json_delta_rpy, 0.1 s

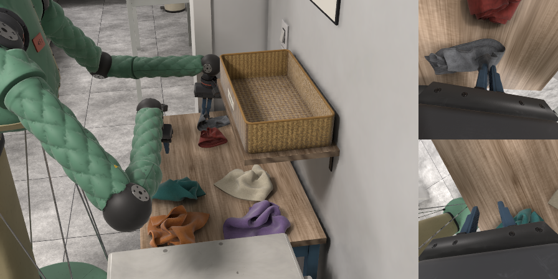R 481 10 901, 9 37 -93, 97 -25 -1, 43. L 685 359 849, -14 0 -99, -99 2 14, 7. Base. Camera 495 -1550 1871, 9 85 -52, 99 -12 -3

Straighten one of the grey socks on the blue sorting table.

{"left": {"position": {"x": 4.5, "y": 0.5, "z": -2.4}, "rotation": {"roll": 0.2, "pitch": 1.1, "yaw": 0.9}}}
